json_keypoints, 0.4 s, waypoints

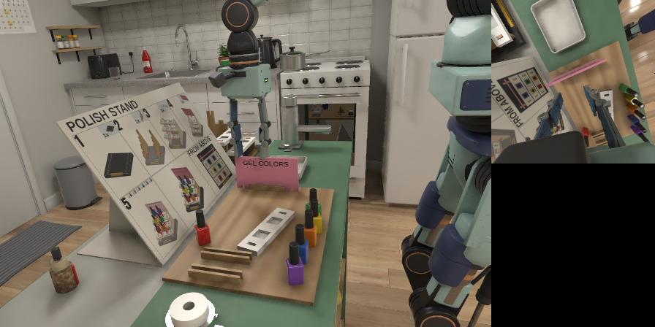R 503 195 129, 0 0 -100, -99 17 0, 52. Base. Camera 271 905 376, 31 -88 -35, -95 -30 -8
{"arm": {"points": [502.3, 195.3, 249.1, 538.5, 189.2, 129.3, 467.0, 201.3, 129.0]}, "base": [0.0, 0.0, 0.000]}

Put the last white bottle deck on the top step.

{"arm": {"points": [437.6, 332.4, 198.8, 472.8, 323.0, 78.8, 402.5, 341.0, 78.7]}, "base": [-0.1, 0.0, 0.000]}
